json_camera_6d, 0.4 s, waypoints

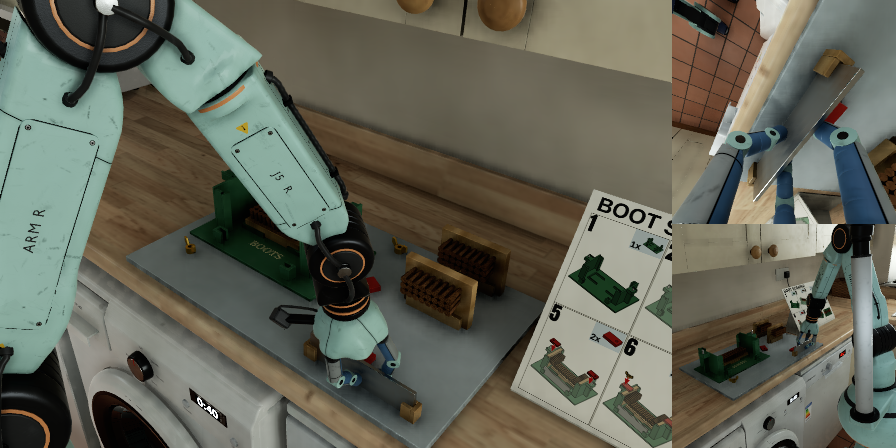R 30 208 842, 12 74 66, 63 -57 53, 18, tips 0 -4 145, 18 13 147, -20 13 147. Base. Camera 658, 2 -85 -53
{"arm": {"position": [0.030, 0.208, 0.842], "rotation": [-0.768, -0.353, 0.535, 0.630, -0.568, 0.530], "gripper": 0.018, "thumb": [0.000, -0.004, 0.145], "index": [0.018, 0.013, 0.147], "middle": [-0.020, 0.013, 0.147]}, "base": [0.000, 0.000, 0.000]}

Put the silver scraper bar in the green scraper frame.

{"arm": {"position": [0.030, 0.204, 0.840], "rotation": [-0.768, -0.352, 0.535, 0.629, -0.569, 0.530], "gripper": 0.021, "thumb": [0.000, 0.015, 0.133], "index": [0.023, 0.004, 0.144], "middle": [-0.017, 0.003, 0.144]}, "base": [0.000, 0.000, 0.000]}
